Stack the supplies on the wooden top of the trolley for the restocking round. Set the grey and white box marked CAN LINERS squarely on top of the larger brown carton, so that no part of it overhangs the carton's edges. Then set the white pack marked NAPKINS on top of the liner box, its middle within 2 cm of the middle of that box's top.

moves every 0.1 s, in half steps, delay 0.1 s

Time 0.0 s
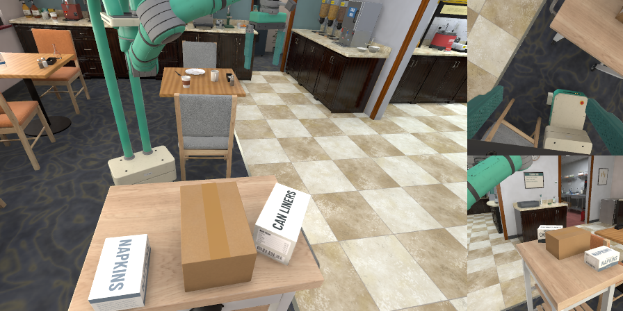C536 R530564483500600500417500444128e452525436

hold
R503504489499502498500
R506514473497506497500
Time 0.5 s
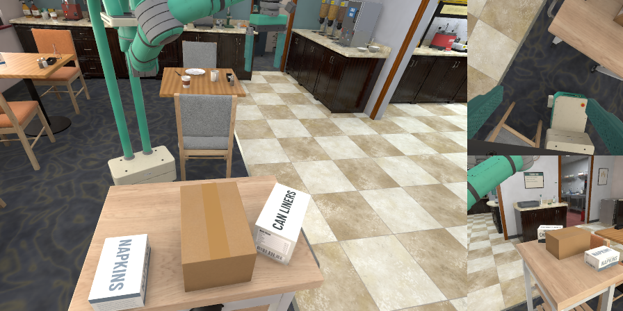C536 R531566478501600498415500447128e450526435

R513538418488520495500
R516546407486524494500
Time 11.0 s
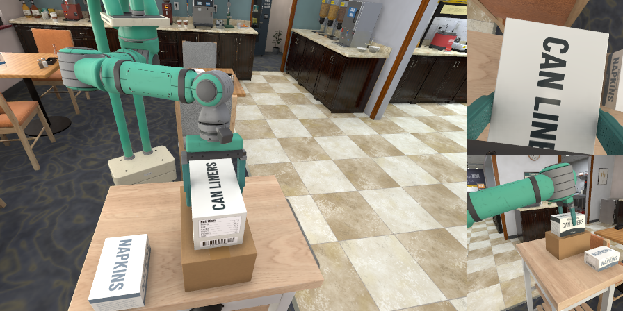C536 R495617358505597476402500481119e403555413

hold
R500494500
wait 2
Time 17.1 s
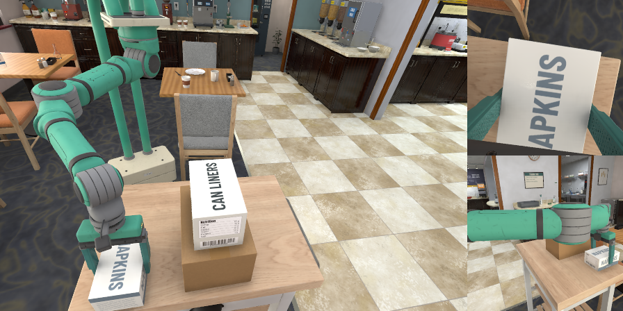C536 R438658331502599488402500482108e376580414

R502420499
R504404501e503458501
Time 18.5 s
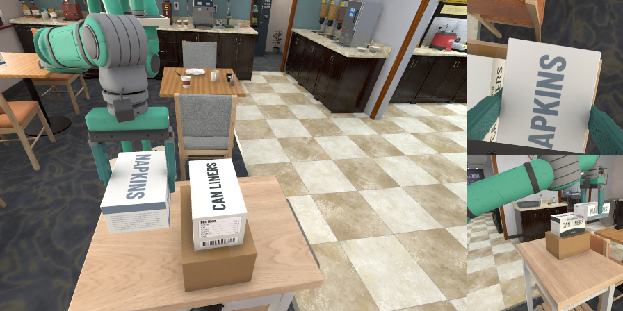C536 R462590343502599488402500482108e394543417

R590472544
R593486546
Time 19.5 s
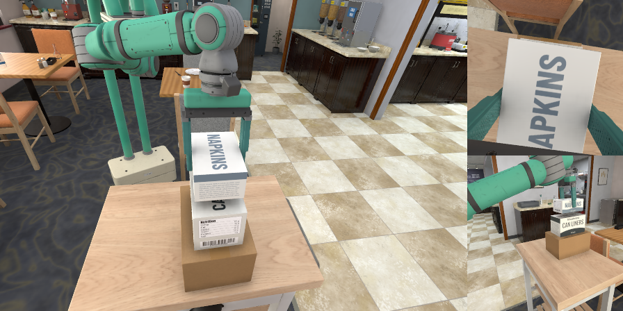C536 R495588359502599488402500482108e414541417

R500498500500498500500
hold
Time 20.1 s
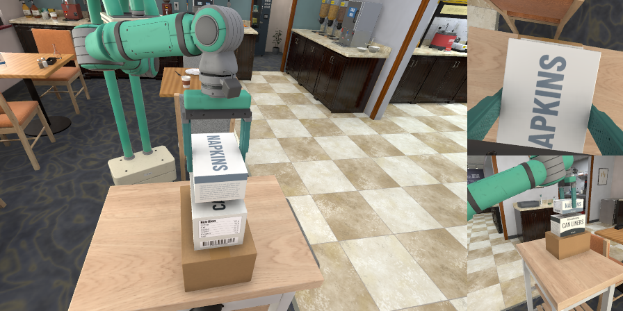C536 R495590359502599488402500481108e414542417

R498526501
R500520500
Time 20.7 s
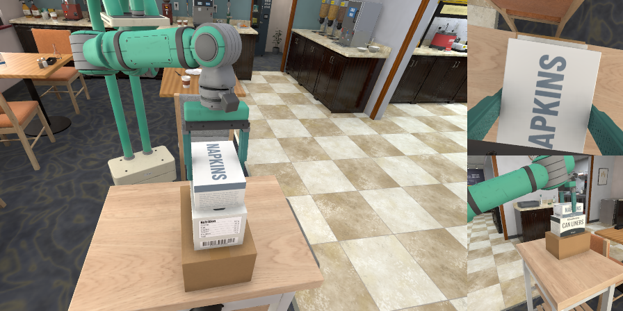C536 R495595359502599488402500481108e412545416

hold
R500498500
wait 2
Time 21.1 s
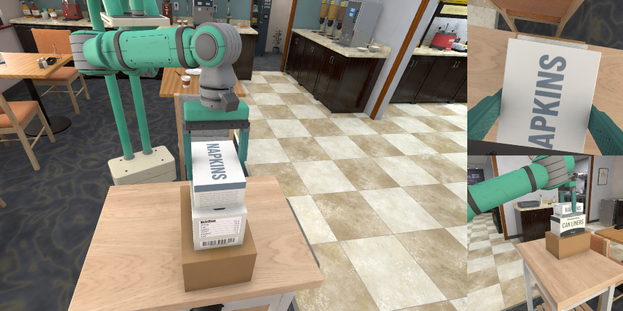C536 R495595359502599488402500481108e412545416

hold
R500500500500500500520
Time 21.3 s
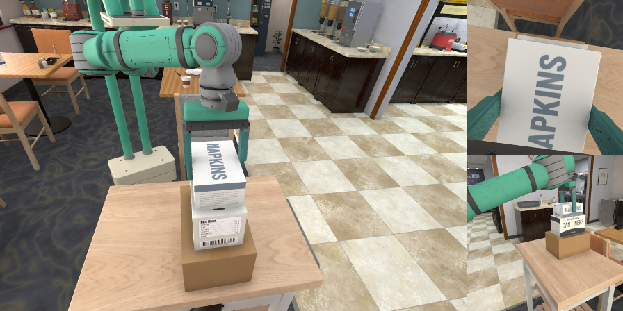C536 R495595359502599488402500481108e412545416

hold
hold
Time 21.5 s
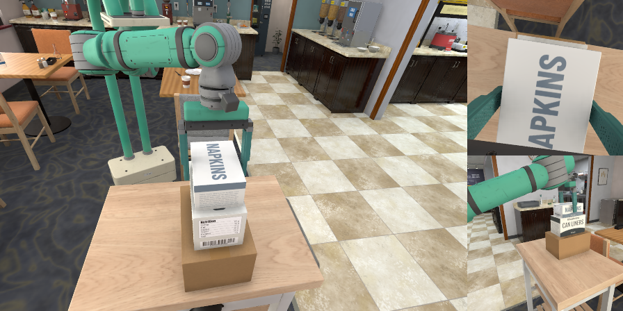C536 R495595359502599488402500481128e412545416

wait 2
R500492500
R500482500
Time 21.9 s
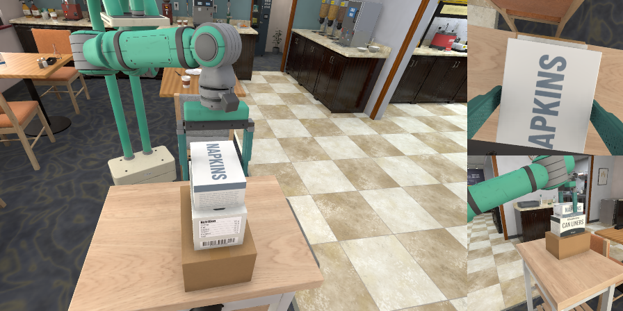C536 R495595359502599488402500481128e412544416

R500462500
R500442500
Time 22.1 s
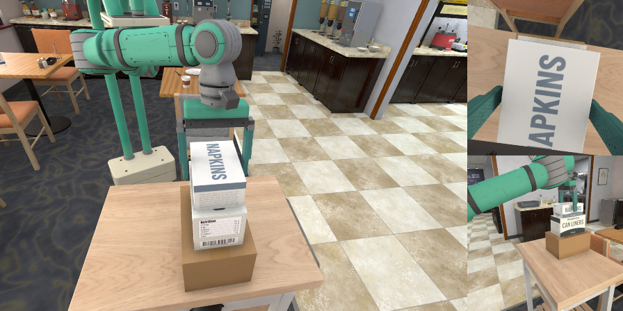C536 R495593359502599488402500481128e413543417

R499424504
R495412510
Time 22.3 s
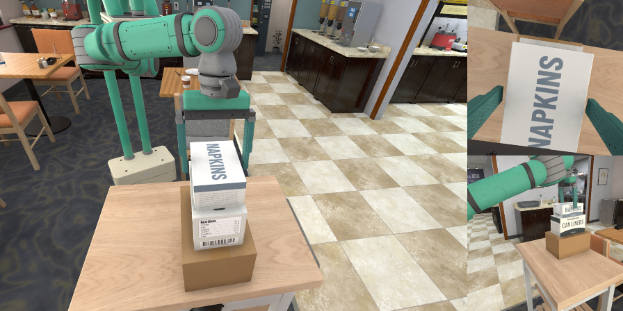C536 R495585359502599488402500481128e415539418

R488416521
R483432531
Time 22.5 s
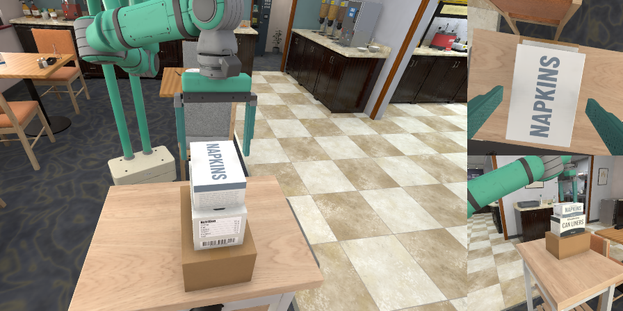C536 R494576360502599488402500481128e416534420

R482452529
R487470523
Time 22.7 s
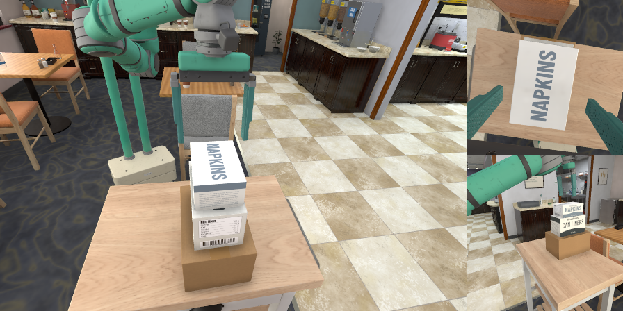C536 R492569364502599488402500481128e413531421

R492486515
R497496505
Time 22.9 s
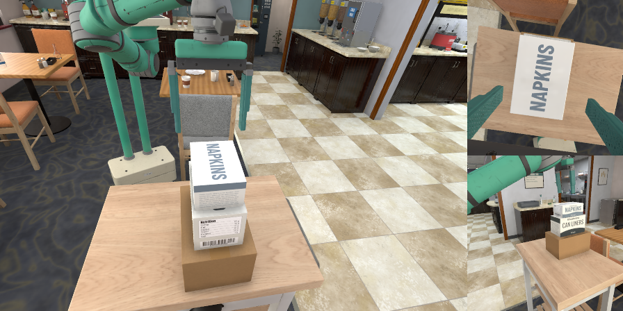C536 R491566366502599488402500481128e412530422

hold
hold
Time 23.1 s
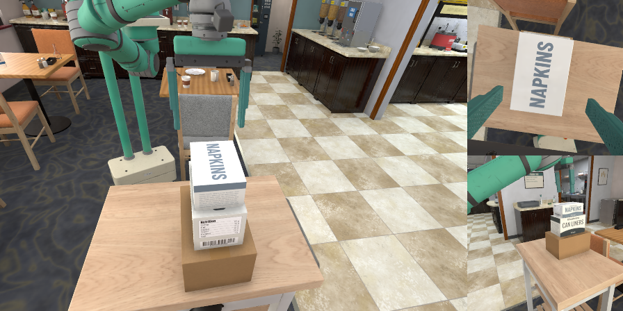C536 R491566366502599488402500481128e412529422

hold
hold
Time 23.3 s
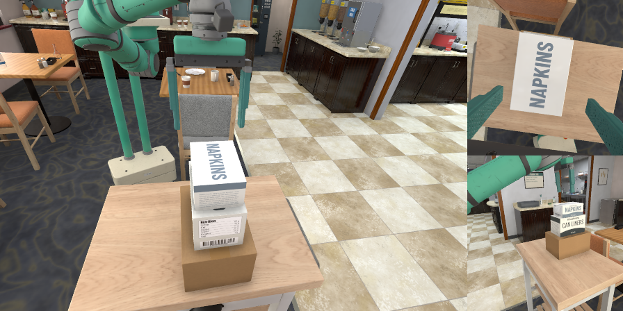C536 R491566366502599488402500481128e412530422

hold
hold
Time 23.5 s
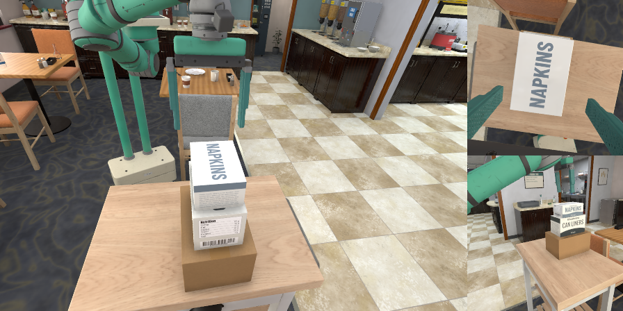C536 R491566366502599488402500481128e412530422

hold
hold
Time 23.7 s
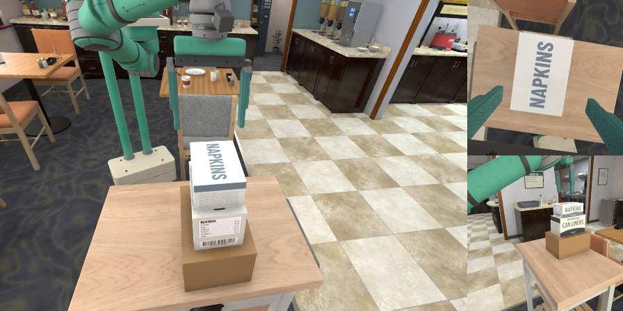C536 R491566366502599488402500481128e412530422

hold
hold
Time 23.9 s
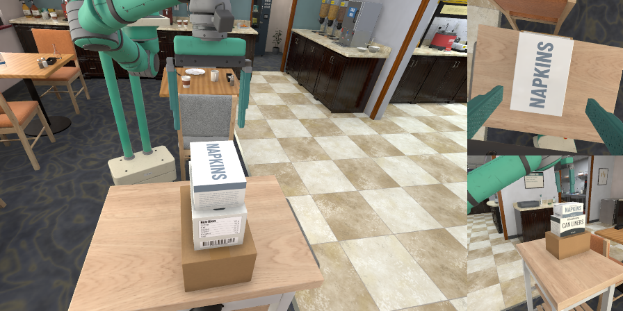C536 R491566366502599488402500481128e412530422

done
